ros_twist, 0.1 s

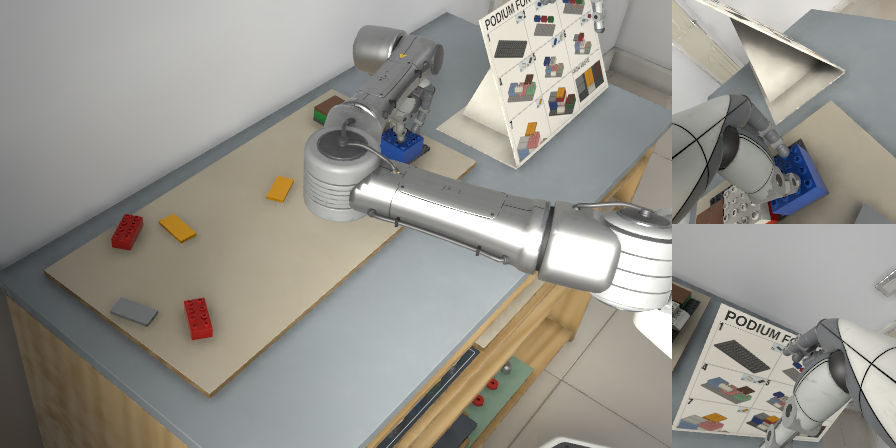R 612 -177 297, 0 0 -100, 100 0 0, 104, tips 9 -10 133, 25 112 135, 7 113 135, -11 113 131. L 676 107 79, 0 0 -100, -28 96 1, 13, tips 15 -31 134, 16 -72 136, 7 -47 81, -11 -44 71. Base. Camera -295 985 979, 60 -45 -66, -54 -84 9

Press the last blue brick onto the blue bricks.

right_twist: {linear: {x: -0.008, y: 0.002, z: 0.005}, angular: {x: 0.00, y: 0.00, z: 0.00}}
right_gripper: {position: 0.104}
right_thumb: {thumb_x: 0.000, thumb_y: 0.000, thumb_z: 0.000}
right_index: {index_x: 0.000, index_y: 0.000, index_z: 0.000}
right_middle: {middle_x: 0.000, middle_y: 0.000, middle_z: 0.000}
right_ring: {ring_x: 0.000, ring_y: 0.000, ring_z: 0.000}
left_twist: {linear: {x: -0.003, y: 0.000, z: 0.087}, angular: {x: 0.00, y: 0.00, z: 0.00}}
left_gripper: {position: 0.021}
left_thumb: {thumb_x: 0.004, thumb_y: -0.014, thumb_z: -0.005}
left_index: {index_x: 0.007, index_y: 0.012, index_z: -0.003}
left_middle: {middle_x: 0.000, middle_y: 0.000, middle_z: 0.000}
left_ring: {ring_x: 0.000, ring_y: 0.000, ring_z: 0.000}
cmd_vel: {linear: {x: 0.000, y: 0.000}, angular: {z: 0.00}}
